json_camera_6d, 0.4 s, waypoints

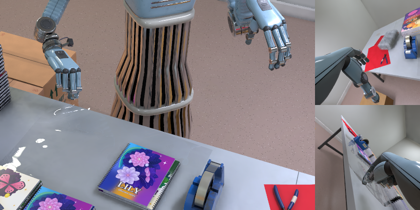R -278 -31 1630, -8 94 32, 63 30 -72, 0, tips 17 79 126, 19 89 127, 7 73 78, -9 64 58, -22 63 51. L 299 -152 1447, -6 76 64, -42 -60 68, 108, tips 16 -23 126, 25 -155 127, 7 -155 127, -11 -156 122, -28 -156 103. Camera 1089, 6 -76 -64
{"right": {"position": [-0.278, -0.031, 1.630], "rotation": [0.775, -0.143, 0.616, 0.627, 0.302, -0.718], "gripper": 0.000, "thumb": [0.017, 0.079, 0.126], "index": [0.019, 0.089, 0.127], "middle": [0.007, 0.073, 0.078], "ring": [-0.009, 0.064, 0.058], "little": [-0.022, 0.063, 0.051]}, "left": {"position": [0.299, -0.152, 1.447], "rotation": [-0.907, 0.230, -0.352, -0.416, -0.603, 0.681], "gripper": 0.108, "thumb": [0.016, -0.023, 0.126], "index": [0.025, -0.155, 0.127], "middle": [0.007, -0.155, 0.127], "ring": [-0.011, -0.156, 0.122], "little": [-0.028, -0.156, 0.103]}}

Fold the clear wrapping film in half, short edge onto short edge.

{"right": {"position": [-0.261, -0.037, 1.589], "rotation": [0.755, -0.145, 0.639, 0.609, 0.515, -0.603], "gripper": 0.000, "thumb": [0.018, 0.102, 0.115], "index": [0.024, 0.065, 0.115], "middle": [0.007, 0.071, 0.075], "ring": [-0.010, 0.064, 0.058], "little": [-0.021, 0.062, 0.051]}, "left": {"position": [0.298, -0.152, 1.446], "rotation": [-0.907, 0.229, -0.352, -0.416, -0.603, 0.680], "gripper": 0.108, "thumb": [0.016, -0.023, 0.126], "index": [0.025, -0.155, 0.127], "middle": [0.007, -0.155, 0.127], "ring": [-0.011, -0.156, 0.122], "little": [-0.028, -0.156, 0.103]}}
